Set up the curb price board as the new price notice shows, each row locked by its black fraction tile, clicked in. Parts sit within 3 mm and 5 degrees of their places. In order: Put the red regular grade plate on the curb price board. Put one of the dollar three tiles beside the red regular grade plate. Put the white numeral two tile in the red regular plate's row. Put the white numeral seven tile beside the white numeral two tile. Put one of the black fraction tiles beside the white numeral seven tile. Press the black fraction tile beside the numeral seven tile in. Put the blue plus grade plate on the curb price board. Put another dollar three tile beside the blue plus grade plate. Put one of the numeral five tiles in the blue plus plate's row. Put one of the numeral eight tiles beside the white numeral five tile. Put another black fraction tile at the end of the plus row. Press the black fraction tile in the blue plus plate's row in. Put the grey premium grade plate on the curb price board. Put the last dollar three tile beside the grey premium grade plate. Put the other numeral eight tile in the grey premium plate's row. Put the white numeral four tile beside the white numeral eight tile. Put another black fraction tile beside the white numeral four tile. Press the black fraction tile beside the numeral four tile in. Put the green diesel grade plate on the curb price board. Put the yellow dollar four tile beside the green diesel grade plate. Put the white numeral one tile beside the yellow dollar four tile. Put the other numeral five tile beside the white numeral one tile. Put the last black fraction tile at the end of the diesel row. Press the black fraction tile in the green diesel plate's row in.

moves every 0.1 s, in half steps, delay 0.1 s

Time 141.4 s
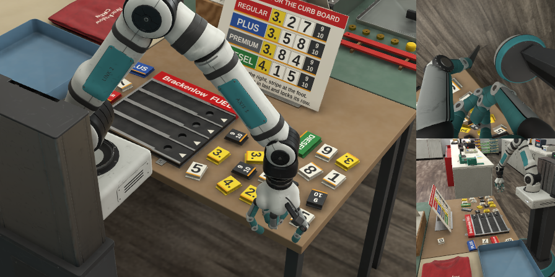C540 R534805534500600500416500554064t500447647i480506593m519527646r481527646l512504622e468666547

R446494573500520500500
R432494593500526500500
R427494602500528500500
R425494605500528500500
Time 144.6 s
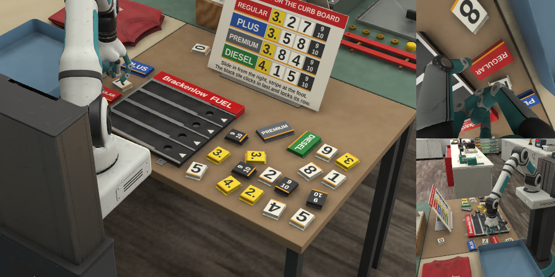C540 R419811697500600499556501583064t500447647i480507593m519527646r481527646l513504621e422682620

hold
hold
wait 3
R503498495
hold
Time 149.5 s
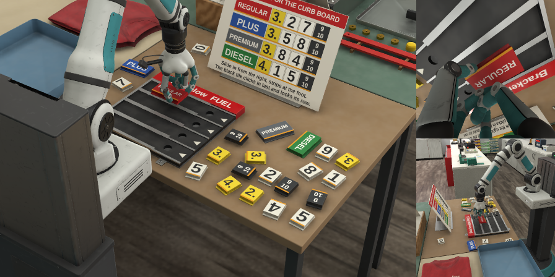C540 R475805673502600502558497581050t500461649i480507593m516525648r483525649l513504621e445671605

R616510450502500496500
R611512452502502496500
R602516456502502496500
R577518468
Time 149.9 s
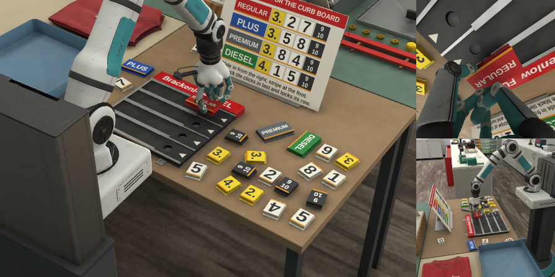C540 R503808661504600503559495581050t500461649i480507593m516525648r483525649l513504621e459674601

R550516478
R524510488
R507506495501500498500
R501502498
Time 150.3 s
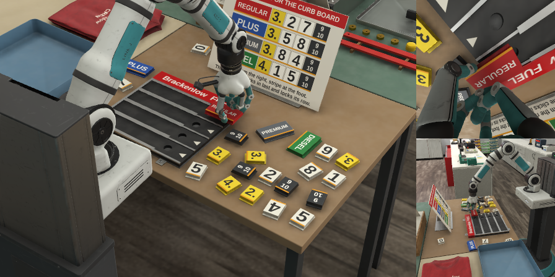C540 R513811657504600504559495581050t500461649i480507593m516525648r483525649l513504621e463676601

hold
hold
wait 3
R498498499
hold
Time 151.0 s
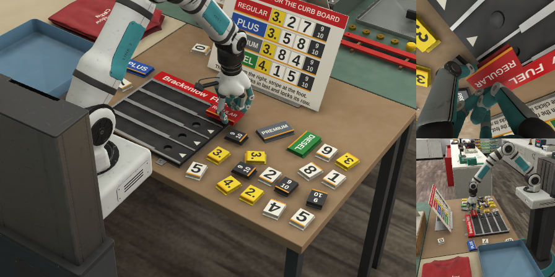C540 R513812657505600504559494581050t500461649i480507593m516525648r483525649l513504621e463677601

hold
hold
R501506498
R500512500503498499500
R500514500
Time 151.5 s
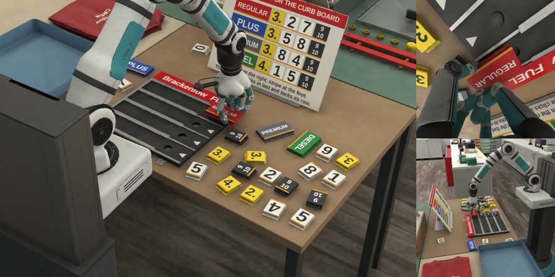C540 R513813658505600504558494581050t500461649i480507593m516525648r483525649l513504621e464677601

R499510497
R499506497501500498500
R497502496504500497500
R496500495503498499500
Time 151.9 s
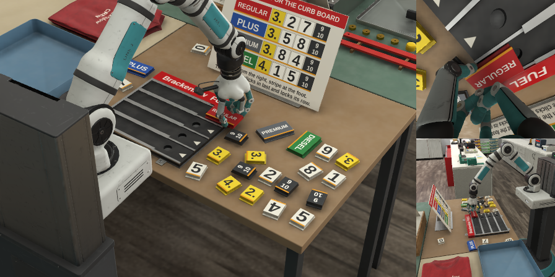C540 R513815658506600506558492581050t500461649i480507593m516525648r483525649l513504621e464678602

R495498493500496500500
hold
R497500496502500501500
R499500497
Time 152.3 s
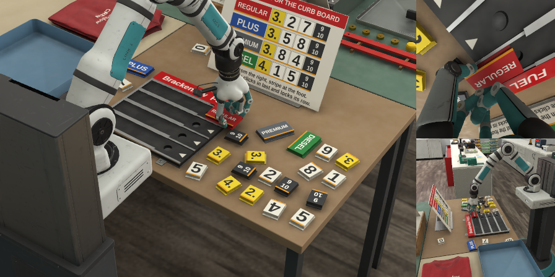C540 R512815657506600506557491582051t500461649i480507593m515526648r482524649l513504621e464677601

hold
hold
Rt500491499m502503500r498503500
Rt500492499m503504500r497504500
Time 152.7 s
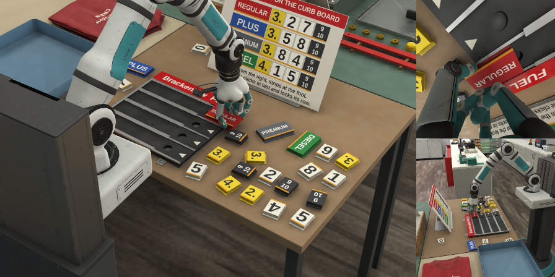C540 R512816657506600507557491582051t500460649i480507593m516526648r482524649l513504621e464677601

Rt500492499
Rt500494500m501502500r499502500
Rt500499499m501500499r500500499
Rt500502499m501499499r500500499
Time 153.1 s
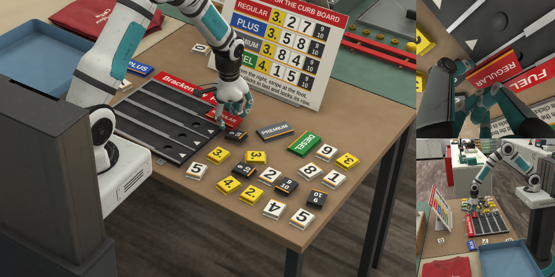C540 R512816657506600507557491582062t500452648i480507593m518528648r479527648l513504621e464677601

Rt500504499m502499499r500501499
Rr500501499
hold
hold
R499488497
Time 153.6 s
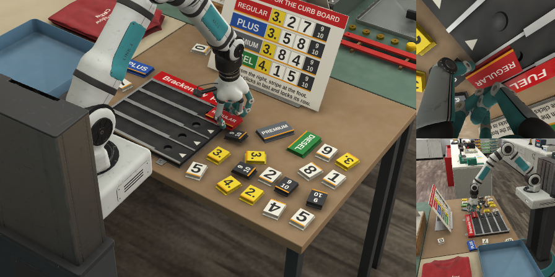C540 R512816657506600507557491582060t500455647i480507593m520528647r479528647l513504621e464677601

R502478496
R508470493500504500500
R520470488501512503500
R547474475501530503500
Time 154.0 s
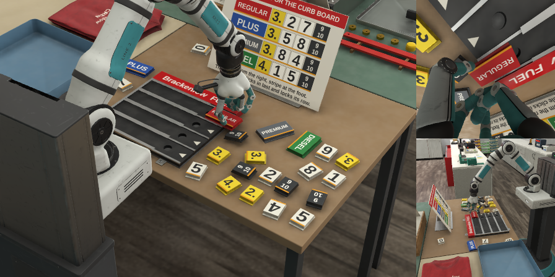C540 R513811656506600507559491581060t500455647i480507593m520528647r479528647l513504621e463675599

R573478459500546504500
R590484448502558505500
R599486443502564505500
R602488442499566506500
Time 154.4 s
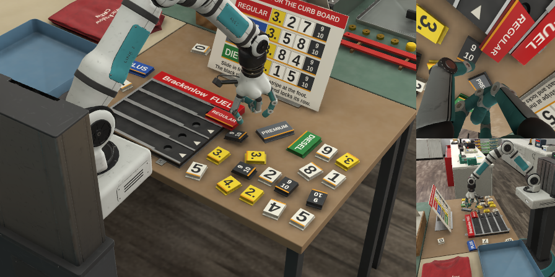C540 R532807646504600506587494549060t500455647i480507593m520528647r480528647l513504621e470677594

R603488445499566506500
R603494445500564504500
R601498444500564504500
R602500442498566504500
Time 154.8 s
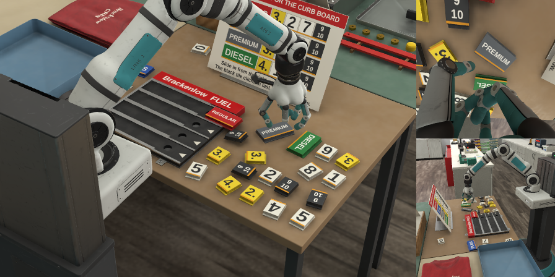C540 R555805634501600504600499501060t500455647i480507593m520528647r479528647l513504621e482684589

R602502442498566504500
R601508444499566502500
R598512445499564502500
R595516448496562503500
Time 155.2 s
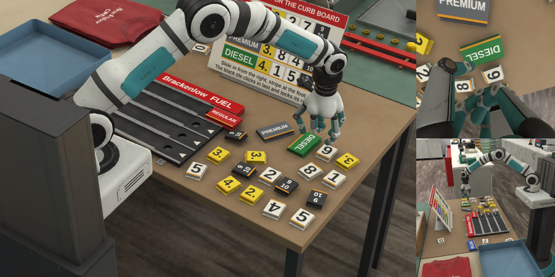C540 R577807622500600503588501453060t500455647i480507593m520528647r479528647l513504621e494696585

R586522452496556503500
R564526463498542499500
R542524475498528499500
R520516488500514500500
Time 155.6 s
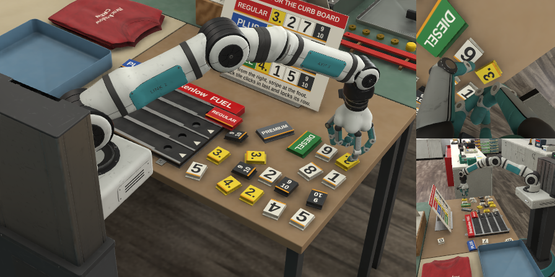C540 R592813613498600501568502426060t500455647i480507593m520528647r479528647l513504621e503712582

R506510497501506498500
R500504500
hold
R496498498
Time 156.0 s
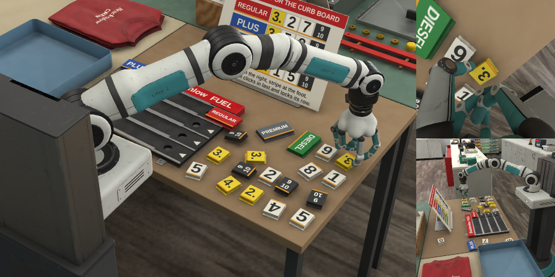C540 R593815613499600501566502424060t500455647i480507593m520528647r479528647l513504621e504714582

hold
R498498499
R497508501
R497518501500498500500
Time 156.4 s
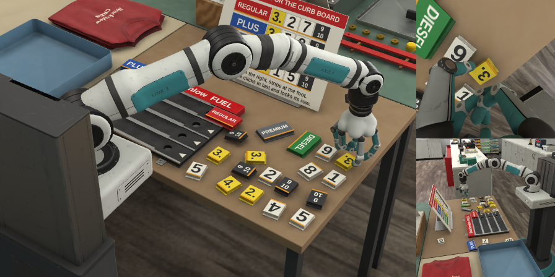C540 R593815613499600501566502425060t500455647i480507593m520528647r479528647l513504621e504714582

R497524501
R497524501
R497516501
R498508499
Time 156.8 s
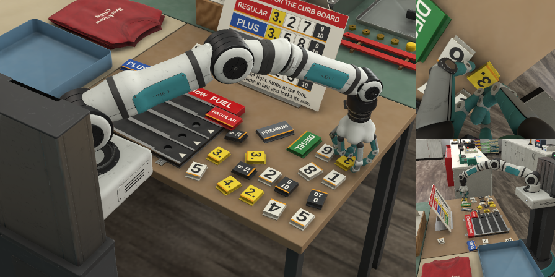C540 R593821613499600501566502425060t500455647i480507593m520528647r479528647l513504621e505717583

hold
hold
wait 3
R496498500
hold
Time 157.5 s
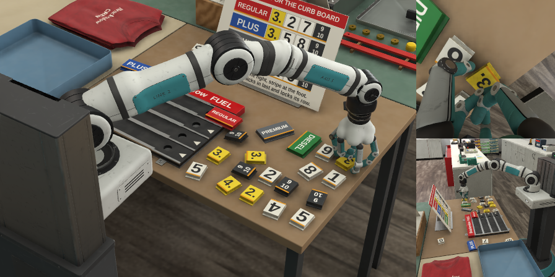C540 R593821613499600501566502425060t500455647i480507593m520528647r479528647l513504621e505718583

hold
hold
Rt500518501m496494500r505493500
hold
Rt500517499
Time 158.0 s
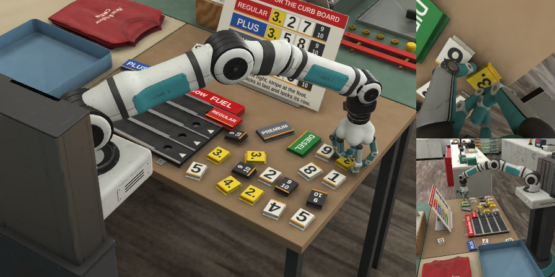C540 R593821613499600501566502425045t500468648i480507593m517524647r482524647l513504621e505718583

Rt500509498
Rt500514496m497495499r503495498
Rt500518493m495492497r505492496
Rt500522490m494489495r505489494
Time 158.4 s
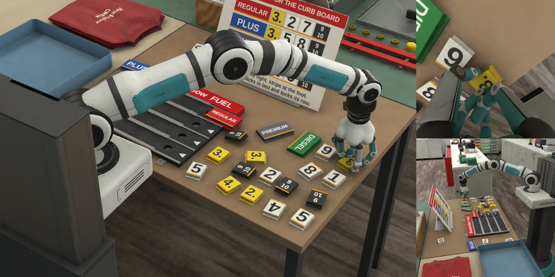C540 R593821613499600501566502425043t500472648i480507593m517525648r483525648l513504621e505718583

Rt500524487m494486493r506486493
Rt500526485m494483492r506483492
Rt500526484m495481492r505482492
hold
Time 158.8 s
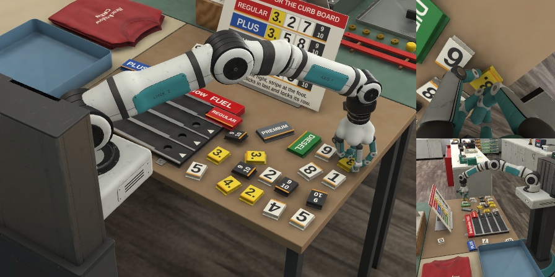C540 R593821613499600501566502425042t500474647i480507593m516526648r484526647l513504621e505718583

hold
R498478499
R496458500
R493442501498494499500
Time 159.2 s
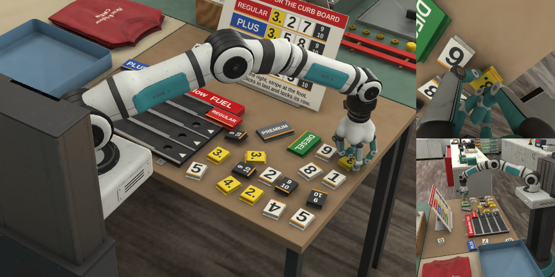C540 R593819613499600501566502425042t500474647i480507593m516526648r484526647l513504621e505717583

R487442504500486500500
R476456512501468498500
R462478516501450498500
R450488522501436498500
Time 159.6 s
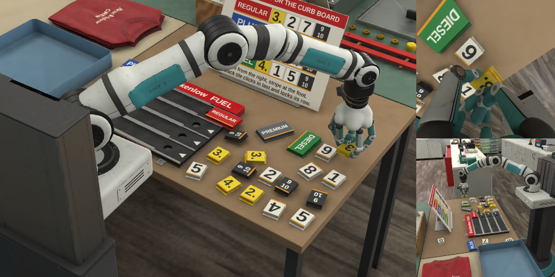C540 R588809616500600501582501443042t500474647i480507593m516526648r484526647l513504621e500705583

R447488524501430498500
R447488524501428498500
R447490524501428498500
R445492523499428497500
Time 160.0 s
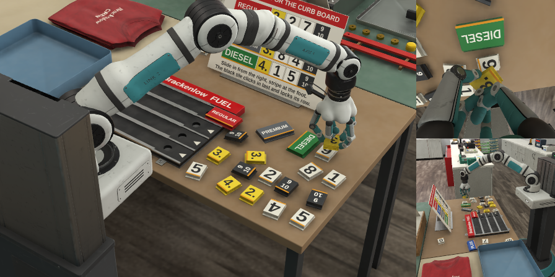C540 R577807621501600502600499493042t500474647i480507593m516526648r484526647l513504621e494696585

R446492522499428497500
R448492522501428498500
R448494522501428498500
R447496524499428497500
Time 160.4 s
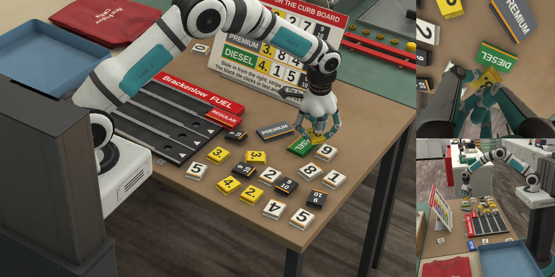C540 R567806626502600503592498540042t500474647i480507593m516526648r484526647l513504621e489690586

R447496524499430497500
R447496524499430497500
R446498522499428497500
R448500522499428497500
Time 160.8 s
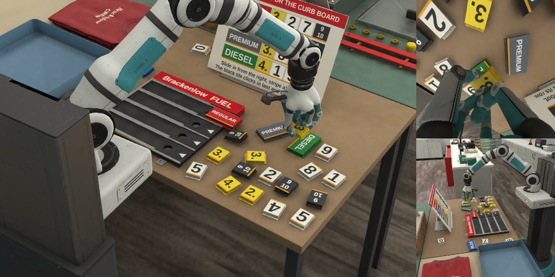C540 R555806632503600503552496585042t500474647i480507593m516526648r484526647l513504621e481683589

R448502522499428497500
R447502524499428497500
R447502524499428497500
R448502522497428496500
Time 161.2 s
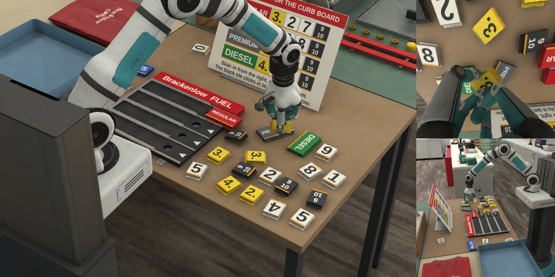C540 R545806637503600504507496600042t500474647i480507593m516526648r484526647l513504621e477680590

R448506522497428496500
R448506522499430497500
R448506522499430497500
R450508522497432496500
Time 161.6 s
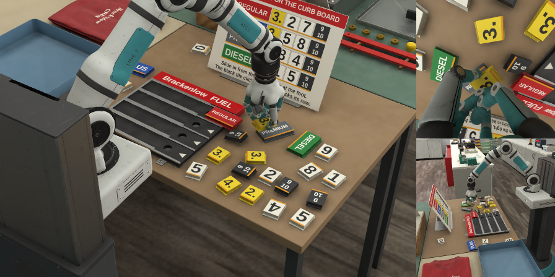C540 R532808643504600504448499586042t500474647i480507593m516526648r484526647l513504621e471677593

R457512518497438496500
R466514514499452497500
R478514509501468498500
R487510503500484500500
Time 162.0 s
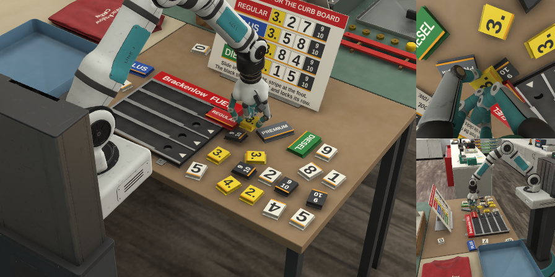C540 R525811646505600504421501561042t500474647i480507593m516526648r484526647l513504621e468676595

R496506500
R498502499
hold
R501498498501500498500
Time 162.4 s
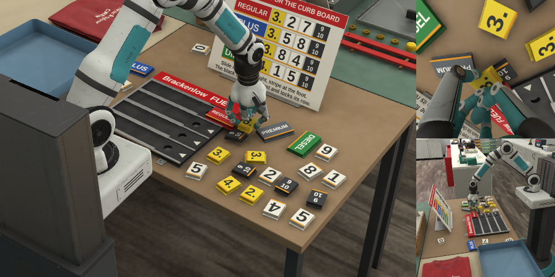C540 R524813646505600504419501559042t500474647i480507593m516526648r484526647l513504621e468677596

R501498498
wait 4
R501498498
hold
hold
hold
R504508497501500503500
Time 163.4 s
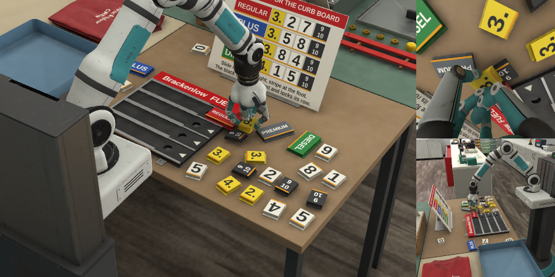C540 R524813646505600505419502559042t500474647i480507593m516526648r484526647l513504621e468677596

R506516497502500505500
R504518500495500509500
R498512504491500509500
R488504510493500505500
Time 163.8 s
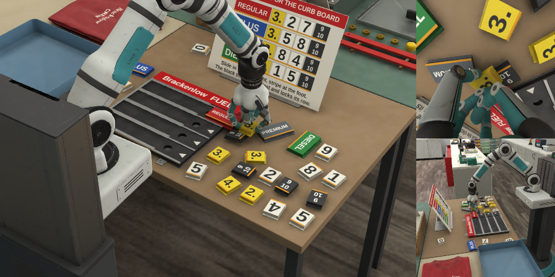C540 R525816647500600502419499559042t500474647i480507593m516526648r484526647l513504621e472681598

R480500512
R470498518
R462498525
R458498528
